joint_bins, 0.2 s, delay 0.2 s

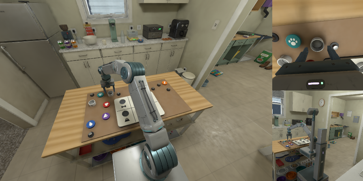R joints -2 48 25 73 -20 64 30, 658 172 63, -1 0 -100, -2 -100 0, 68. Torso joints 415. Base. Camera 2 125 651, 69 -22 -69, -30 -95 0

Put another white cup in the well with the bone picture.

128 128 128 128 128 128 128 157 128 128 128 128
